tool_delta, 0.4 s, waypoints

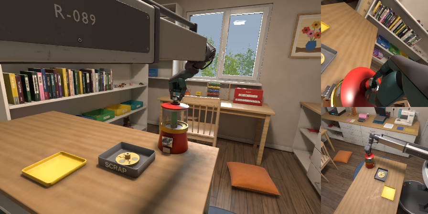R 76 133 741, 0 100 0, -78 0 63, 11, tips 15 27 122, 15 70 123, 6 36 86, -9 31 78, -18 32 70. Base. Camera 380, 1 24 97, 100 -4 0

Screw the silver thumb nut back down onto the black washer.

R501501501500500575489t502515495i502483497m500497493r501498493l502499493 B500499500
